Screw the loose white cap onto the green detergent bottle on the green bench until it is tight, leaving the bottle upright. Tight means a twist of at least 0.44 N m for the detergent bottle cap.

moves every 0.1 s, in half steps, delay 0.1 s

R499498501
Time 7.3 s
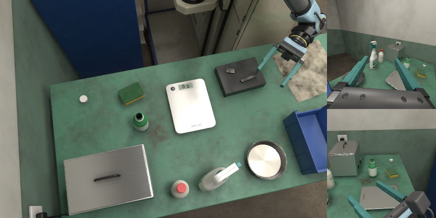C571 R586711348436507423423501564080e560650419

R487500502
R470502503501500499500
R441506505504502496500
R410508509507502493500
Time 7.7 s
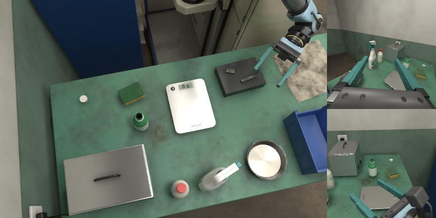C571 R582712349436508423423501564080e559649420

R387510510510502493500
R377512512510502493500
R375514512508504491500
R375514512510504490500
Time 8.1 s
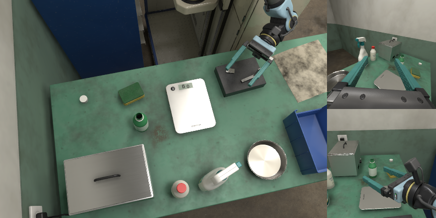C571 R554715351436517425425502566080e543638432

R377512512511504491500
R376512513510504493500
R376514510508502491500
R376514510510502490500
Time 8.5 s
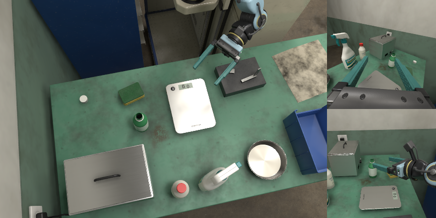C571 R527718353435526428426502567080e535632447

R377512512511504491500
R377512512510504493500
R377512512508502491500
R376514513508502491500
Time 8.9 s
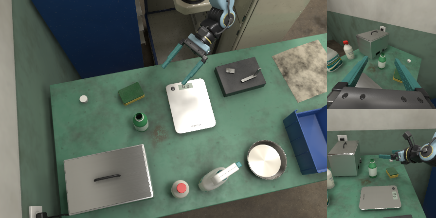C571 R500721355436535432428502569080e531630457

R376512513510504493500
R379514510510504493500
R379514510508504491500
R377518512508502491500
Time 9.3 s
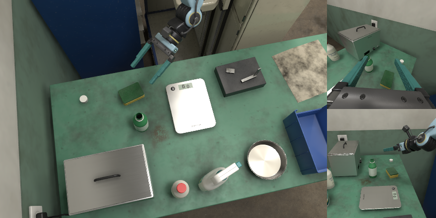C571 R476724358437543436429501571080e528630459

R377522509510502493500
R381530507510504493500
R384542504508504491500e433518463
R388552503508504491500
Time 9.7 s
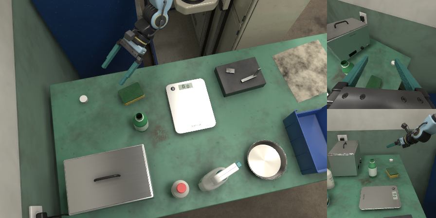C571 R450730359438551440431501572080e519631454

R395564498508502494500
R405576494507502495500
R422588490504502496500e392552460
R441596487e381562472
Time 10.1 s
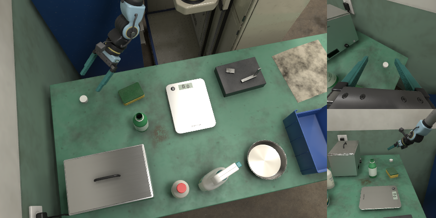C571 R428745359440558445432500574080e501638444

R460582487e404556477
R480556489
R494528495
R499510499
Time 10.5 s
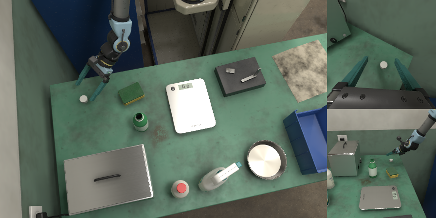C571 R421761356440558445432500574080e481650438

hold
hold
R501500501
hold
R499502501500500500489
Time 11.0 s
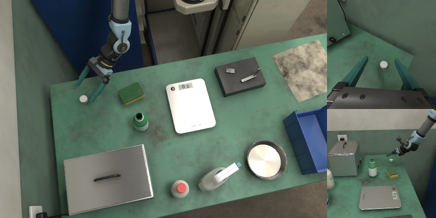C571 R420762356440558445432500574080e480651438

R494514503
R487532505500500500469e466526498
R482550502
R480558501500500500482
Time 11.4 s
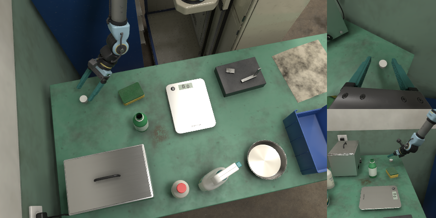C571 R418767357440558445432500574057e477653437

R483552498
R487538496
R493524496
R496514496
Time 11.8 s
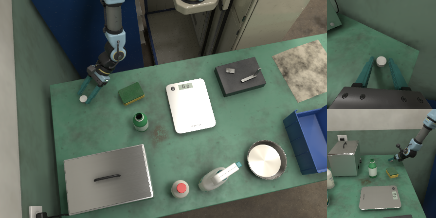C571 R415777356440558445432500574044e468662434

R499506499
hold
hold
R501498501500500500460
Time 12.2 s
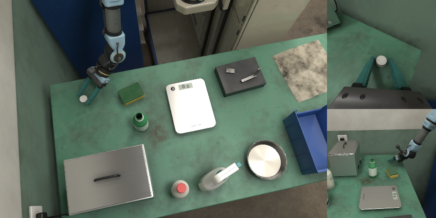C571 R415779355440558445432500574044e467664433

R500498500500500500460
R500498500500500500460
hold
R501498501
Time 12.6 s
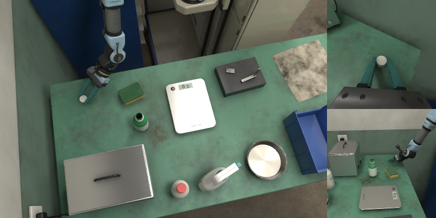C571 R415779355440558445432500574031e467664433

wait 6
R501496501
hold
hold
R500496500
R500484500e498494514
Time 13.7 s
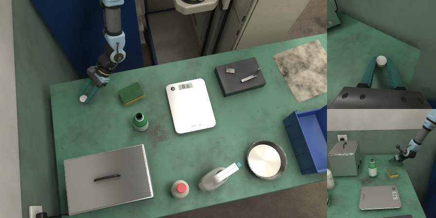C571 R415778355440558445432500574031e467663433

R501464501e502482527
R504434501
R510408495
R522396488
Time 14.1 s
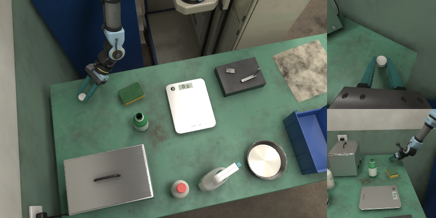C571 R415771355440558445432500574031e469659438

R535398480
R550410470
R564420461500502500500
R577438455504502496500
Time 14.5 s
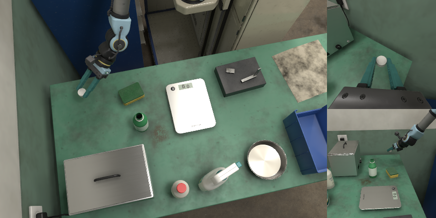C571 R422750351440558445432500574031e487646440

R586452451508502491500
R587464450510500490500
R587470450510500490500e555492482
R587480450510502490500e535498483
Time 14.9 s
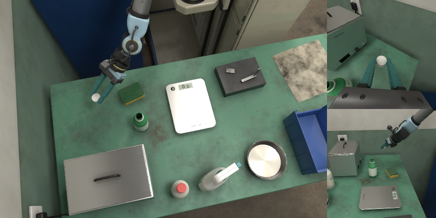C571 R440739340443563448433500574031e506640436

R594484448511502488500
R594490448511500488500
R592496451511500488500
R571502462507500490500
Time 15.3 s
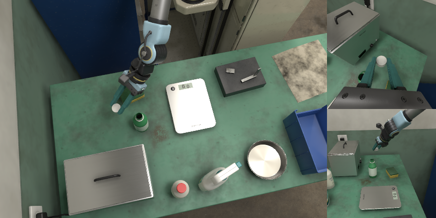C571 R462735328448572454433500575031e511641430

R547502476504500493500
R522500488
hold
R500498500
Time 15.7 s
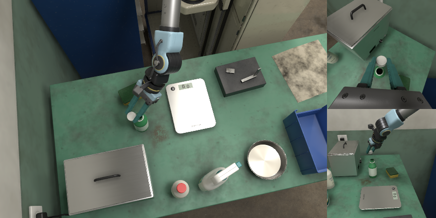C571 R471735323451576457434500575031e511642428

hold
hold
R502506504
R506516508
R512524511
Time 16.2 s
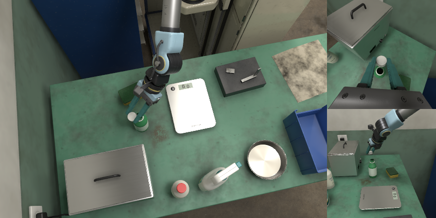C571 R471736323451576456434500575031e512642428

R516530512
R515528511
R509522508
R507514507
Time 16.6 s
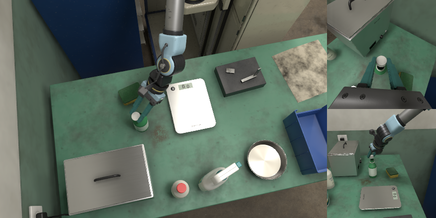C571 R474743325451576456433500575031e513643426

R506506508
R506502508
R506500508
R506500505496502507500
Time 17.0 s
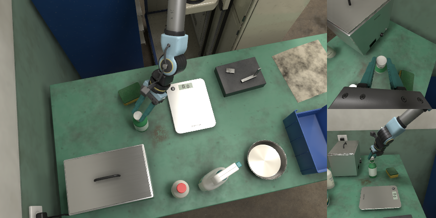C571 R476744327451576456433500575031e514642426

R504500504488502516500
R503502503481500521500
R500502503480500522500
R500504500485500516500
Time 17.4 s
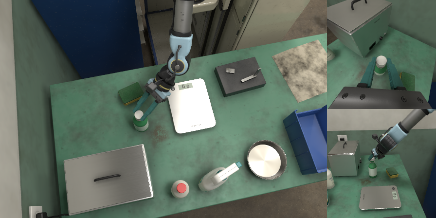C571 R476745327443565450434500575031e519642425

R499504499490500510500
R499504499
R500506500
R500504500
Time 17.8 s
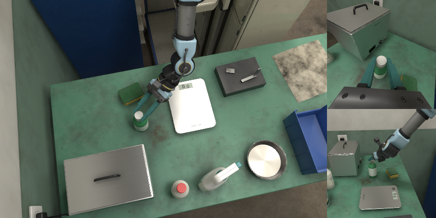C571 R476746327439558446434500575031e521643423

hold
hold
R501500501500500500513
hold
hold
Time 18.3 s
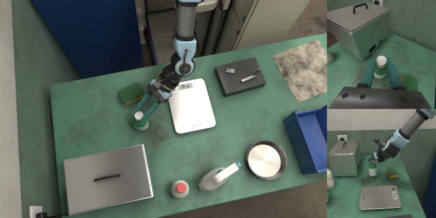C571 R476746327439558446434500575033e521644422

R499498501
R497498503503500497500
R497494503511500488500
R500490503519500479500
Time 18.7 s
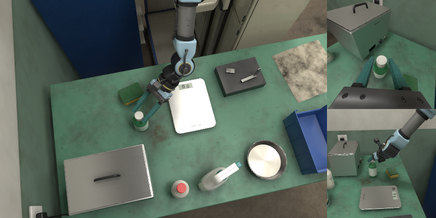C571 R476747327439559447434500575044e521643422

R503486500523500472500e461494521
R503486500526500469500e436502519
R500488503528500466500e427510511
R503490503534500460500
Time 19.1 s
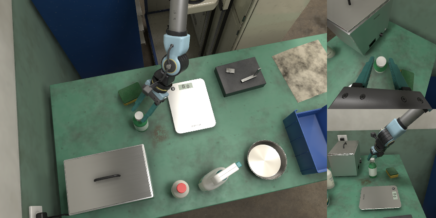C571 R476744327452577458434500575044e513642426

R504494504539500455500
R504500504543498450500
R503502503541498453482
R503502503532498462500
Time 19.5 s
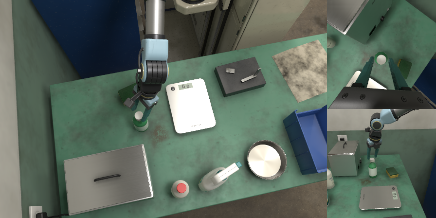C571 R477743328480596483434500576044e496650423

R503502503522498474500
R500500503511500488500
R500498503503500497500
R501498501
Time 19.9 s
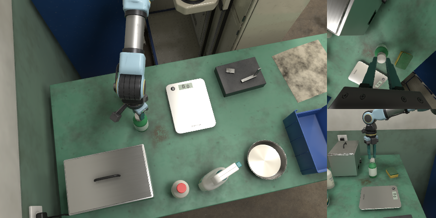C571 R477744328500600500434500575026e488660415

R500500500500500500500
hold
hold
hold
